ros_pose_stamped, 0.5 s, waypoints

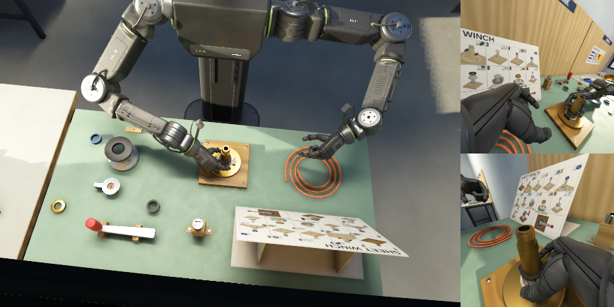R 419 47 833, -36 61 -71, 87 50 -1, 37, tips 13 5 105, 12 73 106, 5 37 62, -9 34 55, -18 33 49. L 398 292 950, -21 -80 -57, -97 26 -1, 25, tips 13 -13 105, 13 -65 106, 6 -37 62, -8 -34 55, -18 -33 50. Camera 840 64 1819, -41 0 -91, -9 100 4
right_pose: {position: {x: 0.4193, y: 0.0473, z: 0.8333}, orientation: {x: -0.464, y: -0.798, z: -0.188, w: 0.334}}
right_gripper: {position: 0.0372}
right_thumb: {thumb_x: 0.0127, thumb_y: 0.0052, thumb_z: 0.1046}
right_index: {index_x: 0.0122, index_y: 0.0733, index_z: 0.1056}
right_middle: {middle_x: 0.0054, middle_y: 0.0366, middle_z: 0.0624}
right_ring: {ring_x: -0.0085, ring_y: 0.0335, ring_z: 0.0547}
right_little: {little_x: -0.0179, little_y: 0.0330, little_z: 0.0494}
left_pose: {position: {x: 0.3975, y: 0.2925, z: 0.9496}, orientation: {x: 0.539, y: -0.703, z: 0.285, w: 0.367}}
left_gripper: {position: 0.0254}
left_thumb: {thumb_x: 0.0128, thumb_y: -0.0132, thumb_z: 0.1046}
left_index: {index_x: 0.0127, index_y: -0.0655, index_z: 0.1055}
left_middle: {middle_x: 0.0055, middle_y: -0.0368, middle_z: 0.0620}
left_ring: {ring_x: -0.0080, ring_y: -0.0335, ring_z: 0.0554}
left_little: {little_x: -0.0182, little_y: -0.0327, little_z: 0.0501}

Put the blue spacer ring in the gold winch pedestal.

right_pose: {position: {x: 0.4605, y: -0.1046, z: 0.8999}, orientation: {x: -0.598, y: -0.704, z: -0.244, w: 0.295}}
right_gripper: {position: 0.0375}
right_thumb: {thumb_x: 0.0129, thumb_y: 0.0052, thumb_z: 0.1046}
right_index: {index_x: 0.0122, index_y: 0.0737, index_z: 0.1056}
right_middle: {middle_x: 0.0055, middle_y: 0.0366, middle_z: 0.0626}
right_ring: {ring_x: -0.0085, ring_y: 0.0339, ring_z: 0.0554}
right_little: {little_x: -0.0173, little_y: 0.0330, little_z: 0.0492}
left_pose: {position: {x: 0.3976, y: 0.2923, z: 0.9497}, orientation: {x: 0.539, y: -0.703, z: 0.285, w: 0.366}}
left_gripper: {position: 0.0255}
left_thumb: {thumb_x: 0.0129, thumb_y: -0.0125, thumb_z: 0.1045}
left_index: {index_x: 0.0128, index_y: -0.0656, index_z: 0.1055}
left_middle: {middle_x: 0.0055, middle_y: -0.0368, middle_z: 0.0615}
left_little: {little_x: -0.0181, little_y: -0.0327, little_z: 0.0502}
